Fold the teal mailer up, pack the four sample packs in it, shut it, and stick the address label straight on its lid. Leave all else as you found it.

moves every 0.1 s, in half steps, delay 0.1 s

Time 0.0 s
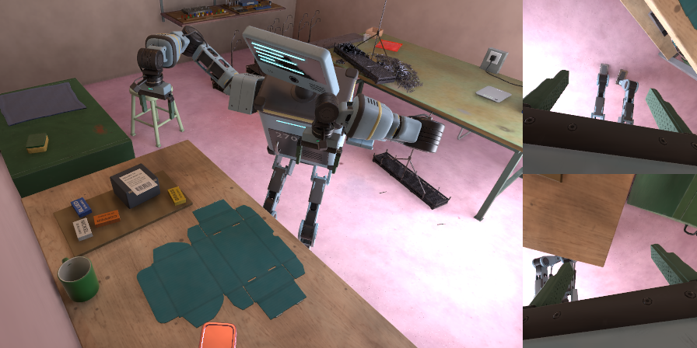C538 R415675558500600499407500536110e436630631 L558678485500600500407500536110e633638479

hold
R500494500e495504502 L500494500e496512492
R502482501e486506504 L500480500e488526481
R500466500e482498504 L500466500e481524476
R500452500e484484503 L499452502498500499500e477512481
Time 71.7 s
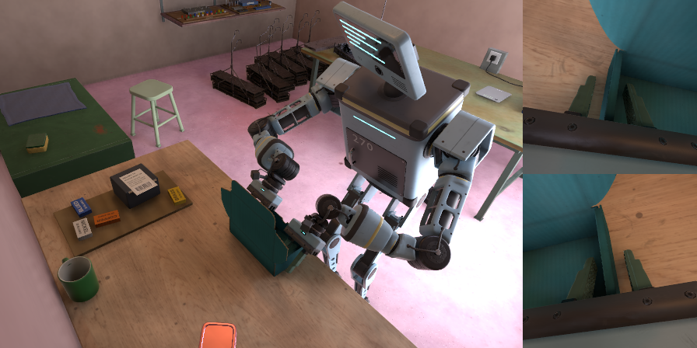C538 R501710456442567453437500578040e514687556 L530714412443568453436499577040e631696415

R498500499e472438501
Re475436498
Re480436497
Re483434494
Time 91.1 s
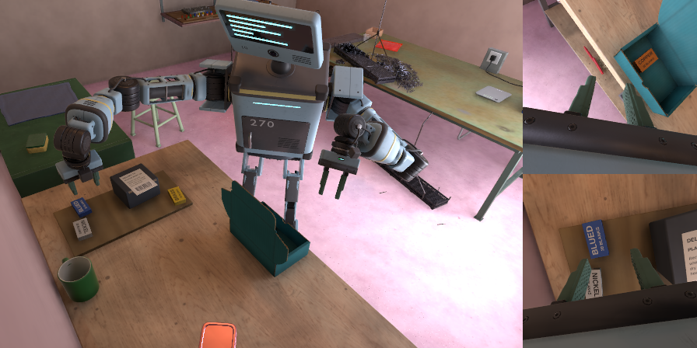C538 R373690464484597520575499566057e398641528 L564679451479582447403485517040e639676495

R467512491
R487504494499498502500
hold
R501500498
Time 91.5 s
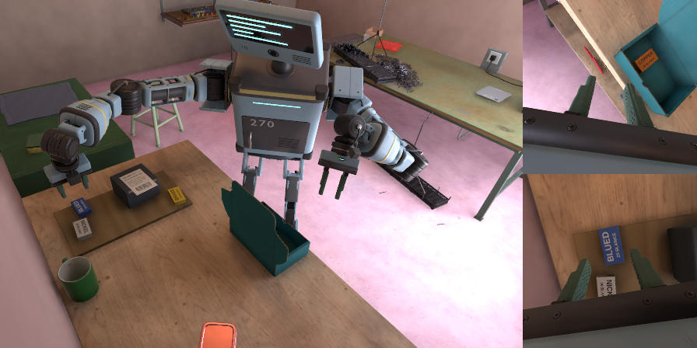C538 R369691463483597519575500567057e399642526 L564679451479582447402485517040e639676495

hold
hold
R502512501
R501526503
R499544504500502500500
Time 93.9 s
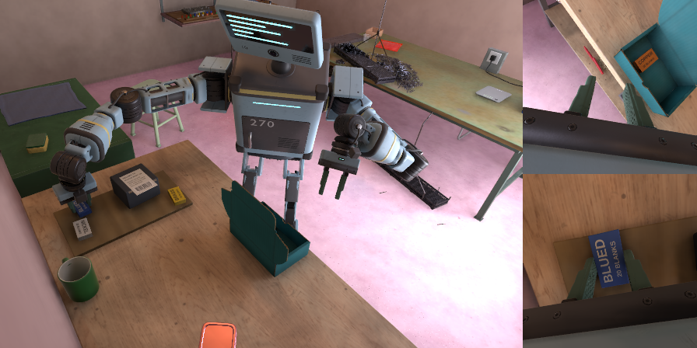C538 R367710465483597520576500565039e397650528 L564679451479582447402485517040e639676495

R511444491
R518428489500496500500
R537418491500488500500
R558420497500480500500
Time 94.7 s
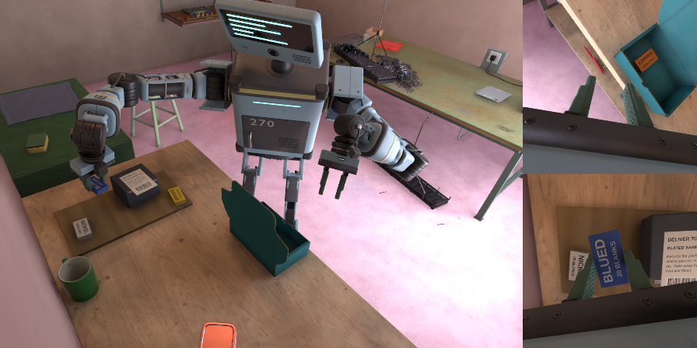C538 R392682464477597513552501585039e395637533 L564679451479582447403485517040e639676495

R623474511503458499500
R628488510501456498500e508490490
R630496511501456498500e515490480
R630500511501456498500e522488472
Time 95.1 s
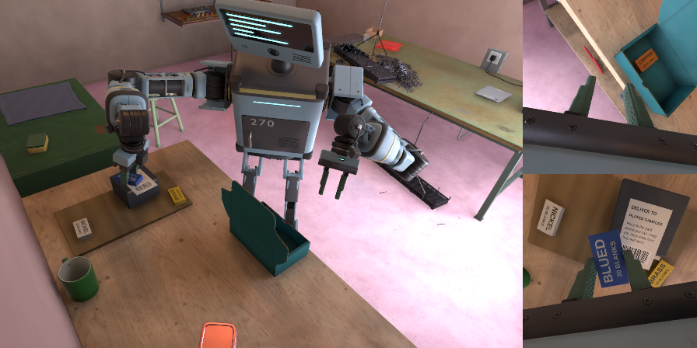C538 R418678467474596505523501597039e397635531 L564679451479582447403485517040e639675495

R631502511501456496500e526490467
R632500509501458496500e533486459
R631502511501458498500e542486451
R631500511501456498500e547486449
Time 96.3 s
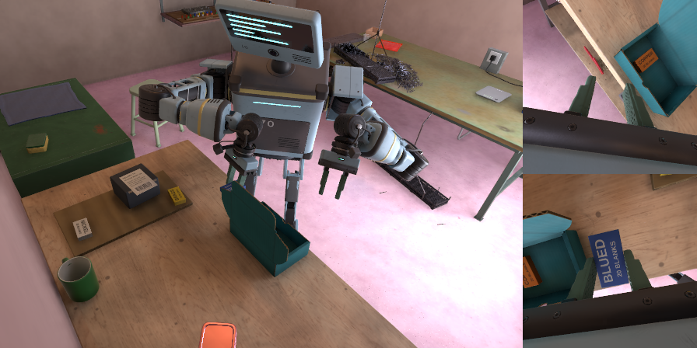C538 R496690468479597485439499579039e433634500 L564679451479582447402485517040e639676495

R568518418498494499500
R560518413e584514472
R549526419e575514479
R535536434
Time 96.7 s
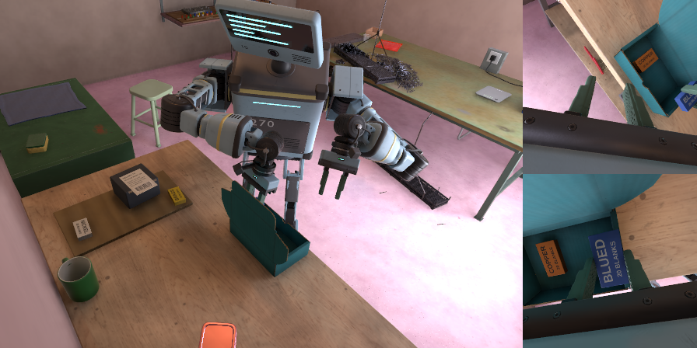C538 R509695451480597484436499577039e451638494 L564679451479582447402485517040e639676495

R516550455
R503560472
R497560484
R496552492
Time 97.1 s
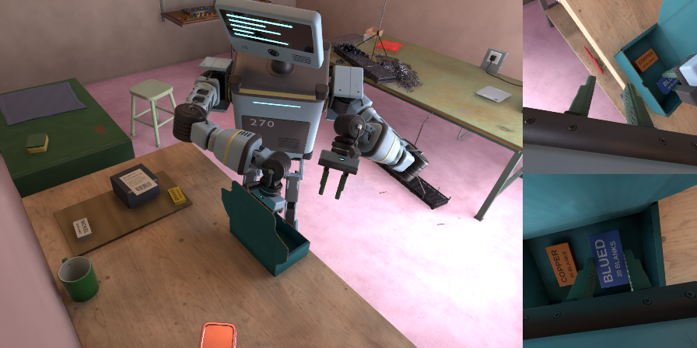C538 R512707444480597484436500577039e457646492 L564679451479582447402485517040e639676495

R497538497
R498524499
R500512500
R500504500500500500515
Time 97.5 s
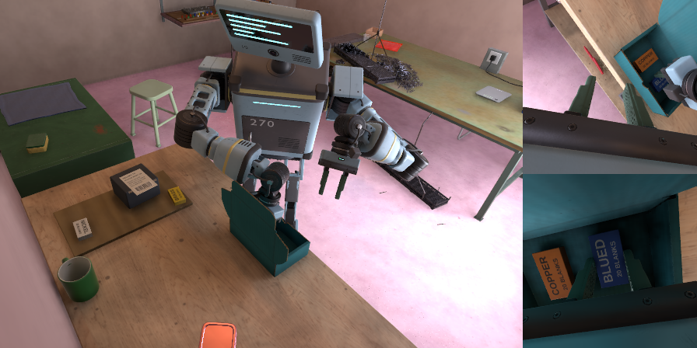C538 R511713444480597483437500577039e457649492 L564679451479582447403485517040e639676495

hold
hold
hold
hold
hold
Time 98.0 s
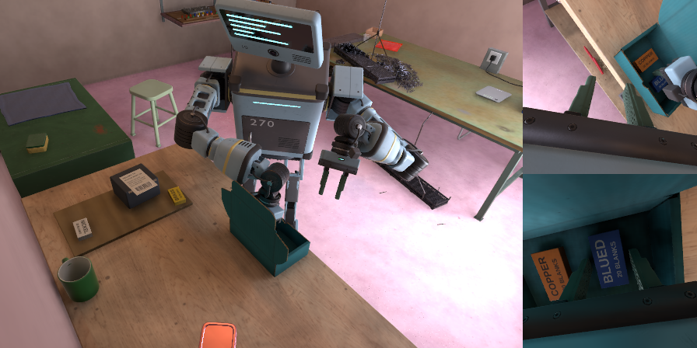C538 R511713444480597484436500577054e457649492 L564679451479582447402485517040e639676495

R500484500
R502466501e500478500
R505440504e499464502
R505424510e499454504
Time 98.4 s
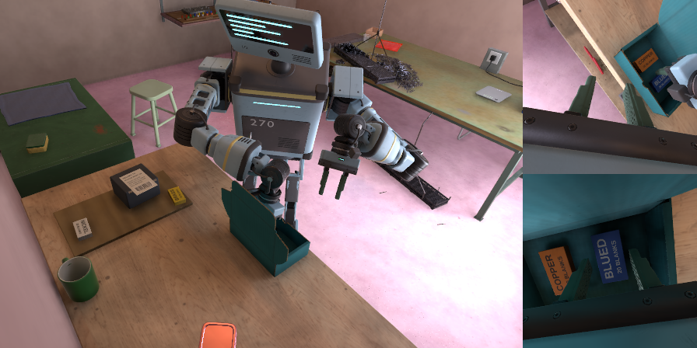C538 R512706444480597484436500577054e457645492 L564679451479582447402485517040e639676495

R496418524
R481432542
R461452565
R442470584
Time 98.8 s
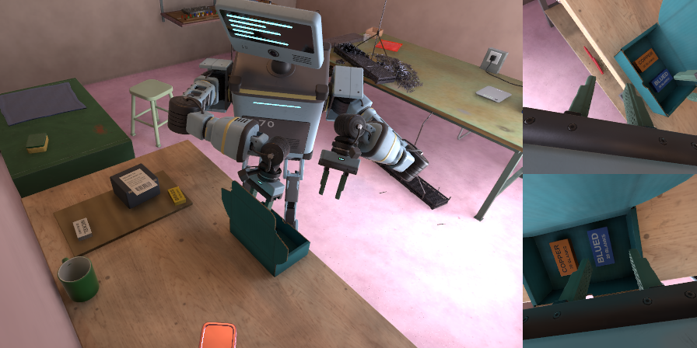C538 R508692453480597483436500577054e449636494 L564679451478582447403485517040e639676495

R431480597e406478533
R426484597500498500500
R418486578500490500500
R407486550499478502500
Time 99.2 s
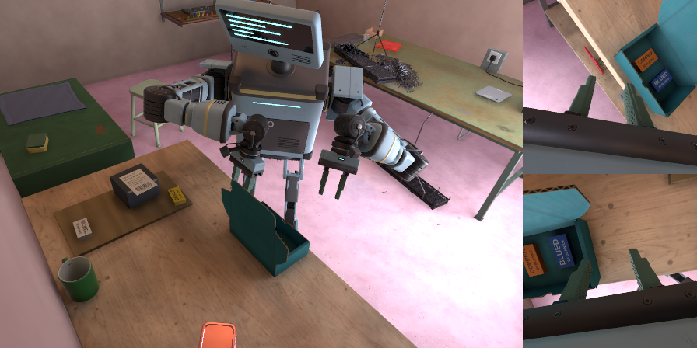C538 R492688472481596481434501575054e428633503 L564679451478582447403485517040e639676495

R393484516496464501500
R385482490494454500500e392504586
R379482475493448502500
R377486470490444503500
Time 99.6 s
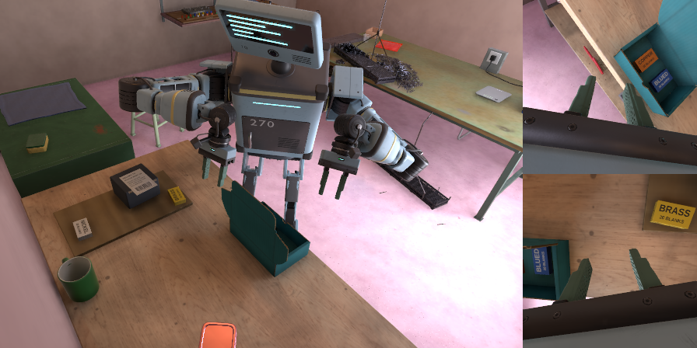C538 R468684472488595472414504550054e405634521 L564679451478582447403485517040e639676495

R376494468490444503500
R374498467490444503503
R376500468491444501500
R378502469491444501500e463520584
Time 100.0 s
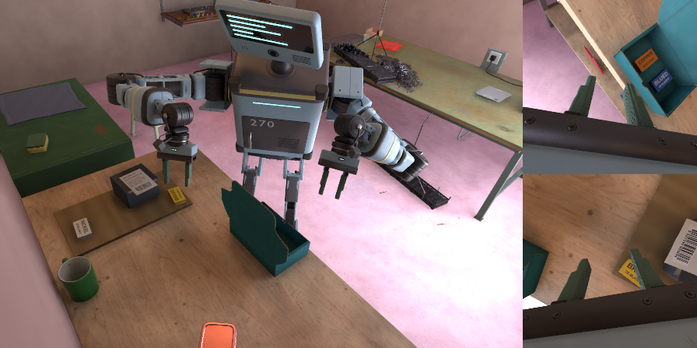C538 R441683465501593463401505511057e390642542 L564679451478582447403485517040e639676495

R378502469490444503500
R381500470490444503500
R383504470490446503500
R383502470490448503500
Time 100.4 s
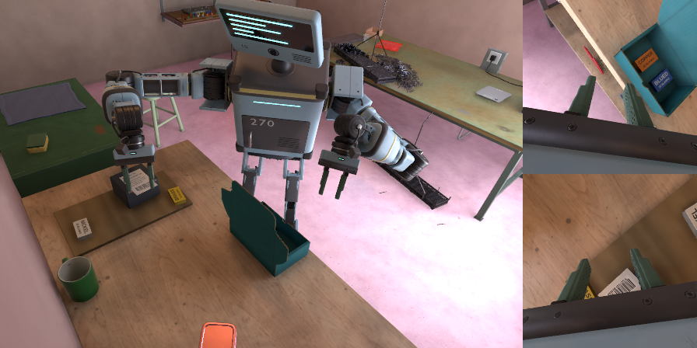C538 R416683458516590460405503470057e386646553 L564679451479582447403485517040e639676495

R387506472491456501500
R393512474493466502500
R398520476497480503500
R406528478499490502500e512502466
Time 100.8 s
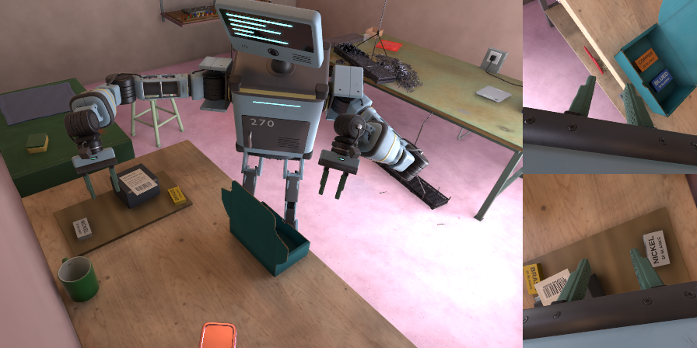C538 R392685452525588461415501447057e387648550 L564679451479582447402485517040e639676495

R414530481e513500462
R419526483
R439522487
R459514490
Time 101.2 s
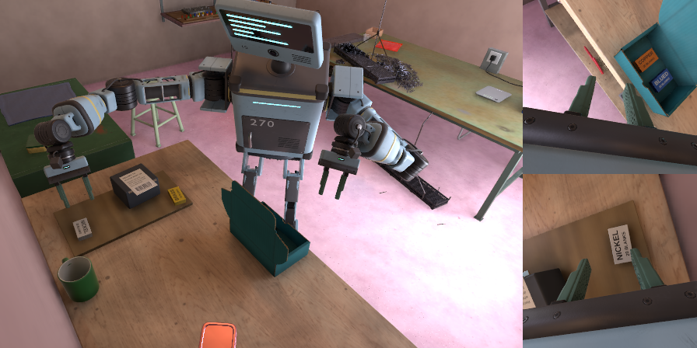C538 R375691448527588461416501445057e390649541 L564679451479582447402485517040e639676495

R479508495
hold
R500500500499500502500
hold
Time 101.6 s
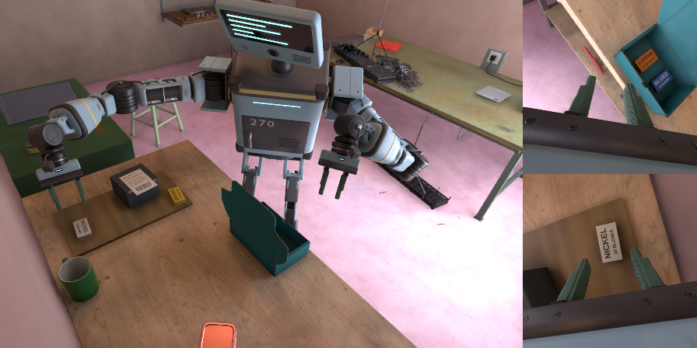C538 R373692448526588461416500445057e391649539 L564679451479582447403485517040e639676495

hold
R504510495
R508524490
R513540486
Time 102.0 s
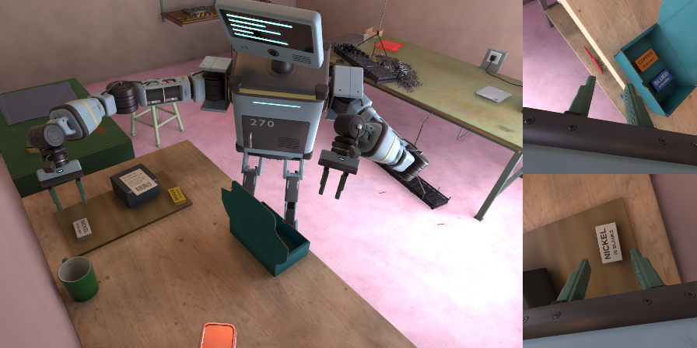C538 R373695447525588461416500446057e391650539 L564679451479582447403485517040e639676495

R517552482
R517558481
R515556482
R512544485
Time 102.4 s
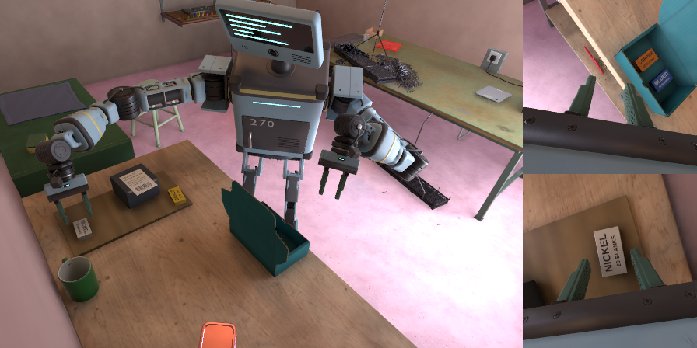C538 R377706443526588461416500446057e393655535 L564679451479582447402485517040e639676495

R506532489
R504518495
R501508498
R500502500
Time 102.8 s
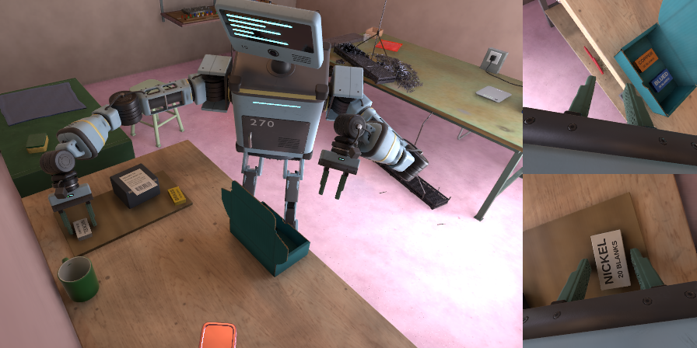C538 R378711441526588461416500446057e394657534 L564679451479582447402485517040e639676495

hold
hold
R500500500500500500479
hold
hold
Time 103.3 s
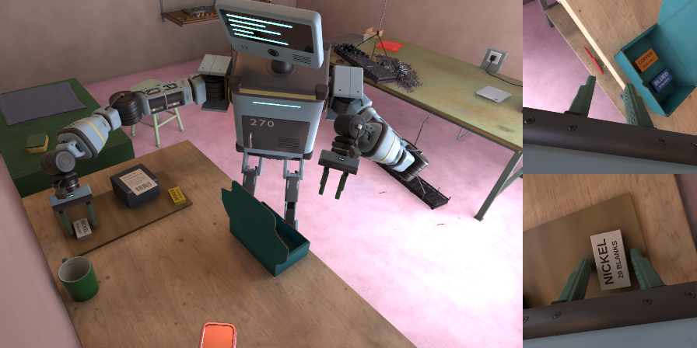C538 R378711441526588461416500446046e394657534 L564679451479582447402485517040e639676495

hold
hold
R500500500500500500495
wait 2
R496486505
R495470509
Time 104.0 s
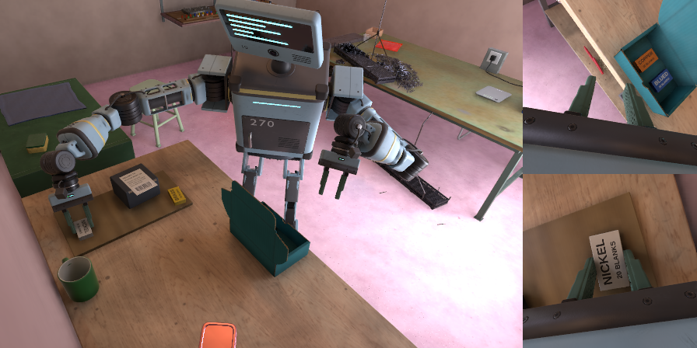C538 R378710441526588461416500446039e394657534 L564679451479582447402485517040e639676495

R493448514e489472520
R498436518500502500500
R516436520500508500500
R544446515500514500500
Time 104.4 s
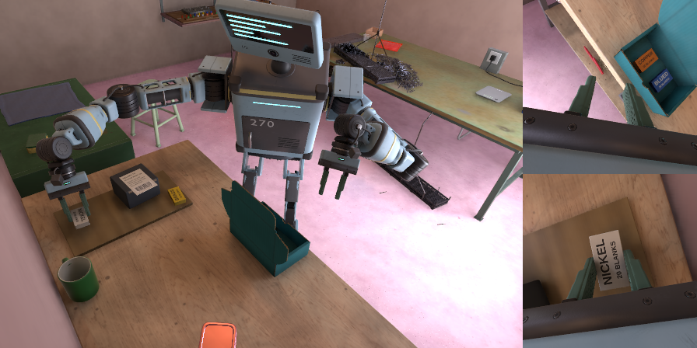C538 R378698445524588460415500448039e390651540 L564679451479582447402485517040e639676495

R575464511500522500500
R599478507500528500500
R615486504501530498500
R621488504499530497500e497486508
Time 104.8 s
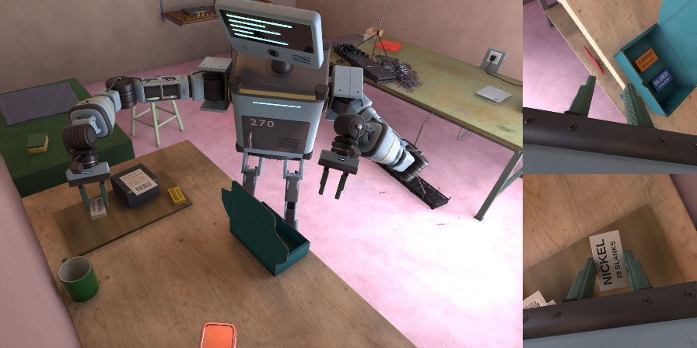C538 R398692447516589456406499465039e387649548 L564679451479582447403485517040e639676495

R623488504498532499500e503486492
R623488504500532500500e507488479
R623490504501532498500e515484463
R621488504501532498500
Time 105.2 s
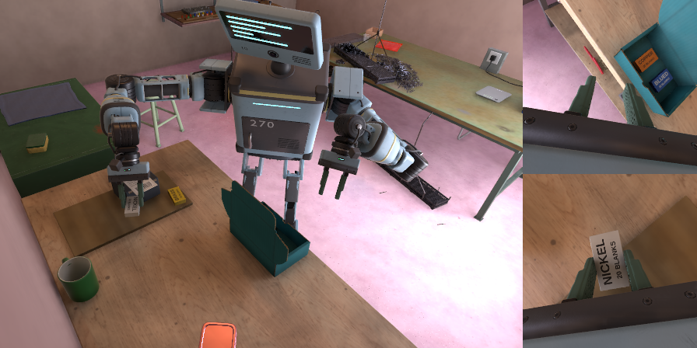C538 R424690448505588453401499488039e389646544 L564679451479582447403485517040e638676494

R617488504501532498500
R608494505501530498500
R582492503499522497500
R554494502500514500500e523486464
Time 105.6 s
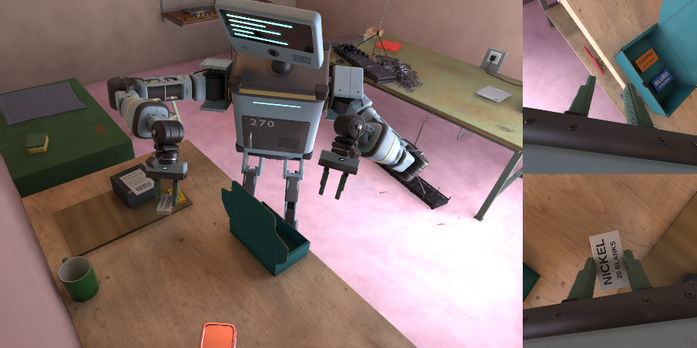C538 R446688449496588453400500509039e395643531 L564679451479582447402485517040e639676495

R527498503e513490481
R508498501500502500500e504494495
hold
hold
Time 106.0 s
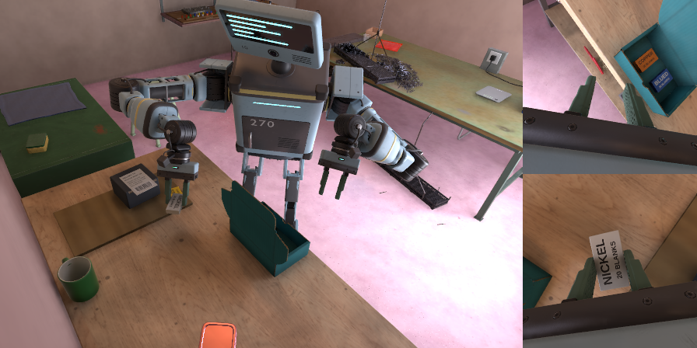C538 R450688450494588453401500512039e397641529 L564679451479582447403485517040e639676495

hold
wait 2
B500503498
B500506495
B500508492
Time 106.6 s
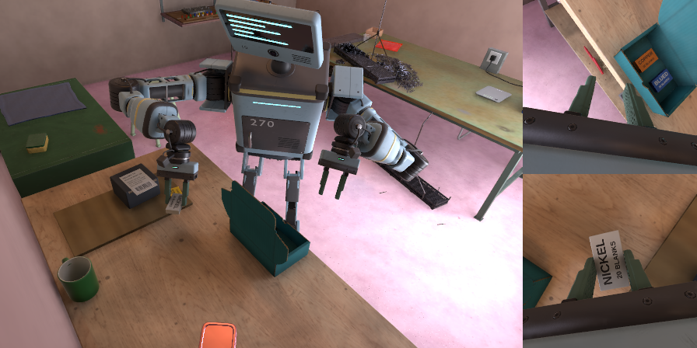C538 R449688450494588453401500512039e398641530 L564679451478582447403485517040e639676494

B500511490
B499514487
R500500500500502500500 B499517484
R502498501 B500520482
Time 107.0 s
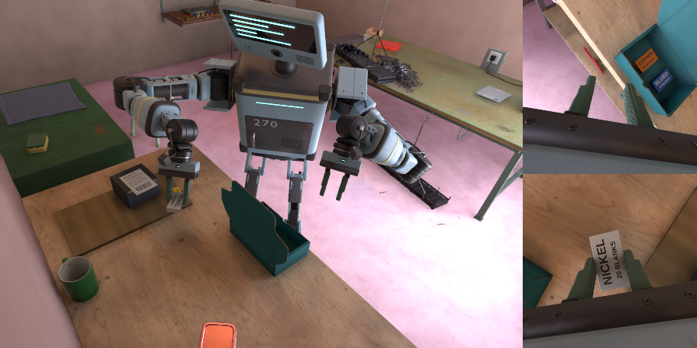C538 R450688452493588454401500516039e402641534 L565679450477582448403485520040e642676489

B500522480
B500524477
B500527475
B500529473
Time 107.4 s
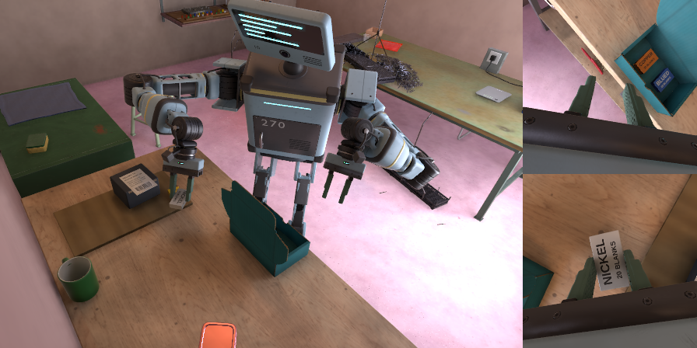C538 R452688456489588454403500523039e409641542 L566679446473582449405485526040e645676481

B500531472
B500533470
B500534468
B500535467
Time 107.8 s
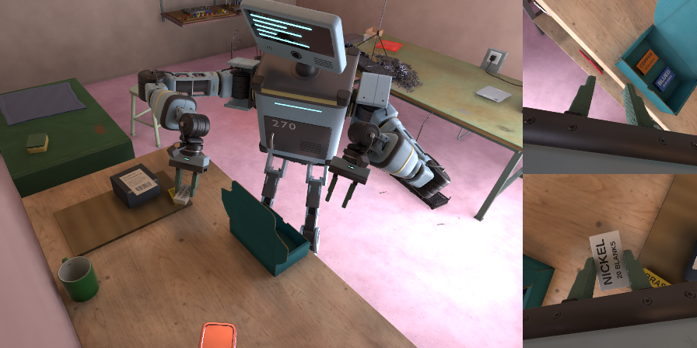C538 R455688462485588455405500531039e420641551 L568679442469582452407485535040e650676469

B500537466
B500538465
B500539464
B500540464
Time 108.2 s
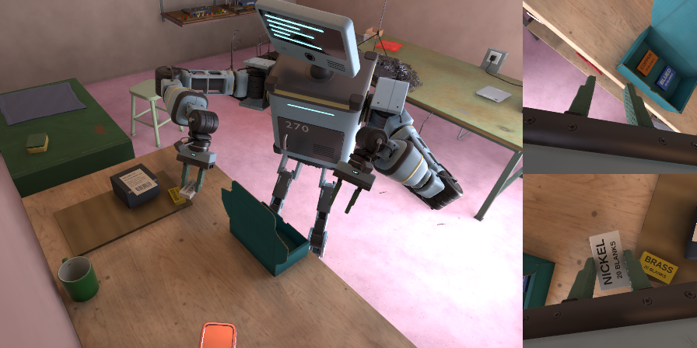C538 R459688468481588457409500541039e434641560 L569679437464582455411485544040e654676455

B500540463
B500540463
B500540463
B500539464
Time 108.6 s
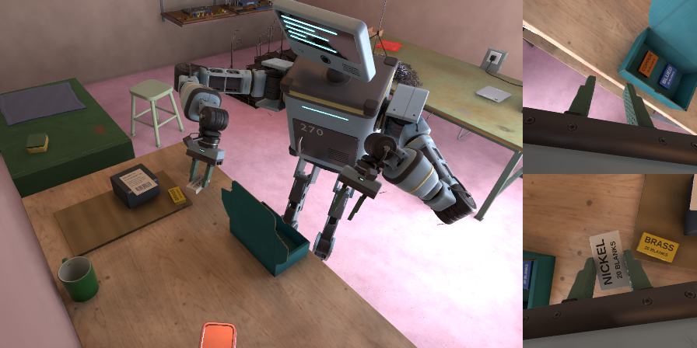C538 R464688474476588459414500551039e449641569 L570679431459582459417485554040e656676439

B500539464
B500538464
B500537465
B500536467
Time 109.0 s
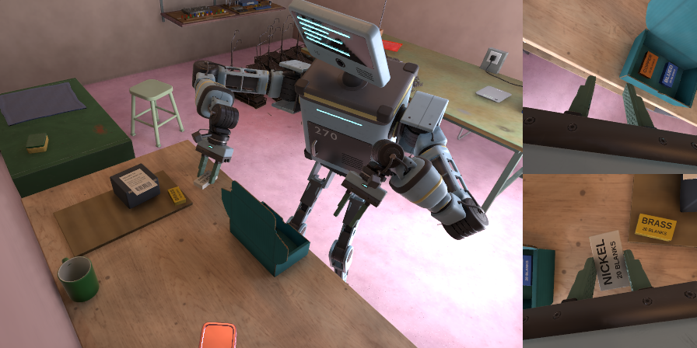C538 R470688480472588462420500560039e465641575 L570679425455582464423485562040e656676424

B500535468
B500534469
B500532470
B499530473
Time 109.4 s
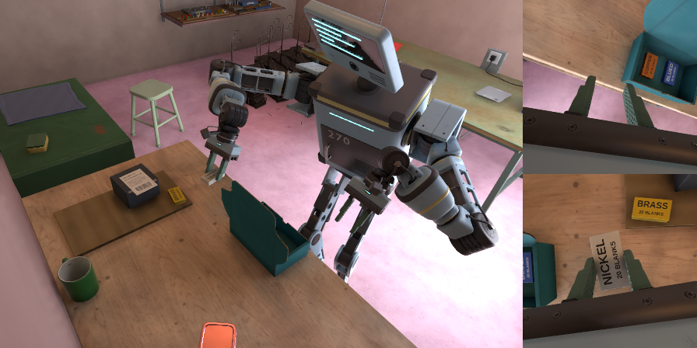C538 R475688484468588465426500567039e479641579 L570679420452582469430485569040e656676411

B499527475
B500525477
B500523478
B500521481
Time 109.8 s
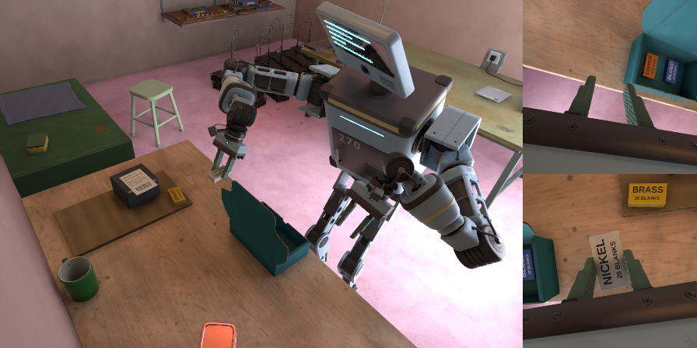C538 R480688487466588468431500573039e490641582 L570679416450582472435485575040e654676401

B500518484
B500515486
B499512488
B499509491
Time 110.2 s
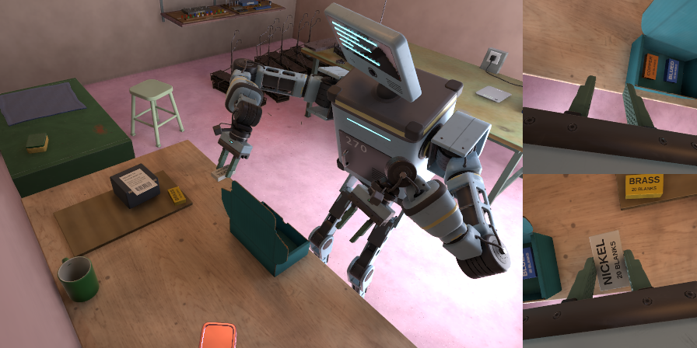C538 R482688489464588469435500576039e497641583 L569679413448582475439485578040e653676395

B500506494
B500504497
hold
hold
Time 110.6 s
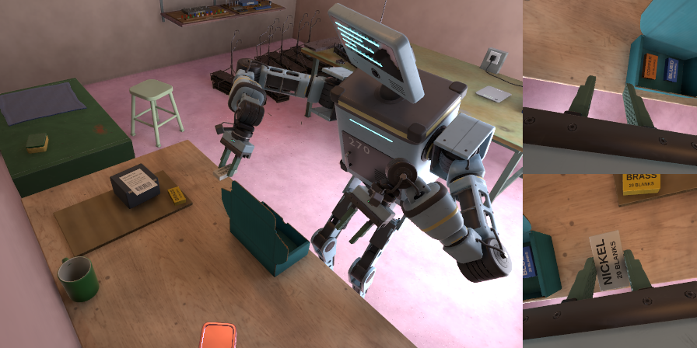C538 R483688489464588470436500577039e499641583 L569679412448582476440485579040e653676394

hold
hold
hold
R509502486
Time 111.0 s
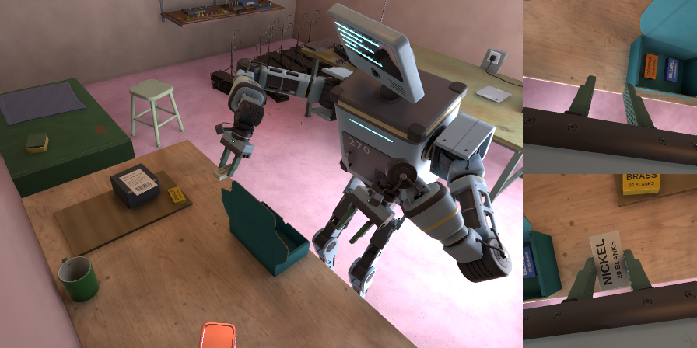C538 R483688489464588470436500577039e499641583 L569679413448582476440485579040e653676394

R522504467
R540508440500502500500
R556512418
R567514404e502494391
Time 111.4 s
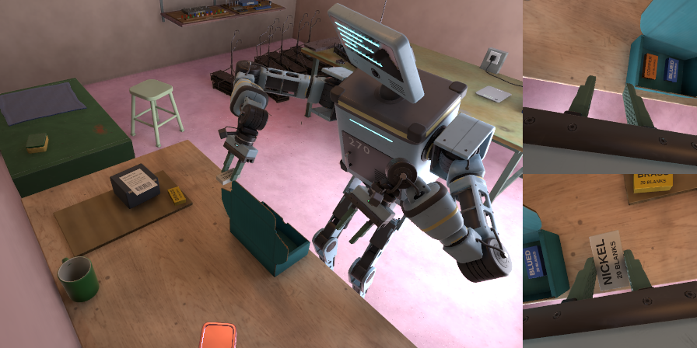C538 R490689480464588470437500577039e498641570 L569679413448582475440485579040e653676394

R570512399e510492385
R572508400e519496384
R572506402e528496389
R571506404
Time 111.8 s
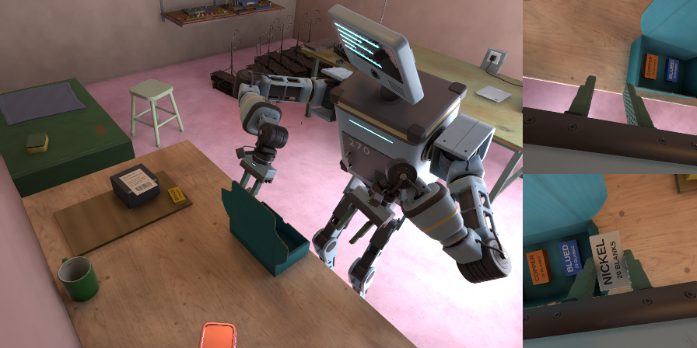C538 R505692459464589471437500577039e502640545 L569679412448582475440485579040e653676394

R571508404
R568514407
R560514411e551508407
R544530428e544516428
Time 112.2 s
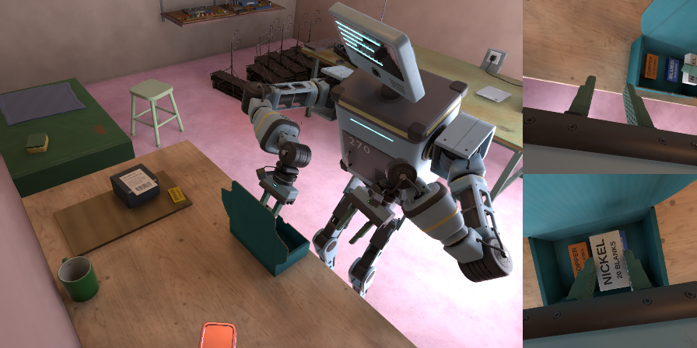C538 R519694438464589471437500577039e512642523 L569679412448582475440485578040e653676394

R526542448499500502500e535524448
R510550470e521528471
R503554486e509528486
R499544496
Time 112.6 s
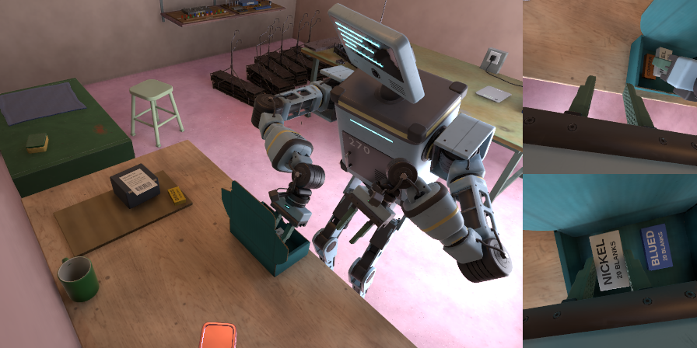C538 R524704428463588471437499578039e517648515 L569679412448582476440485579040e653676394

R501526498
R500512500
R499506502500500500515
hold
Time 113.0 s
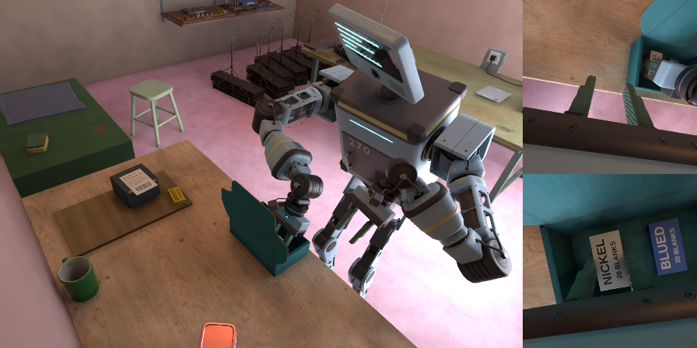C538 R524709428463588471437500578039e517650515 L569679412448582476440485579040e653676394

R500500500
hold
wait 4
R499500502
hold
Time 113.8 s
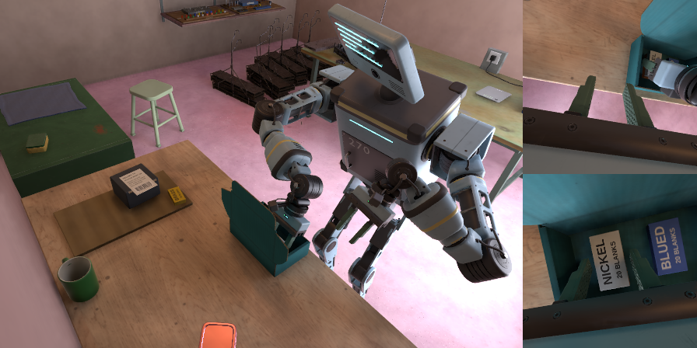C538 R524709428463588471437500578054e517650515 L569679412448582476440485579040e653676394

R497500501
hold
hold
R502484501
R503466503
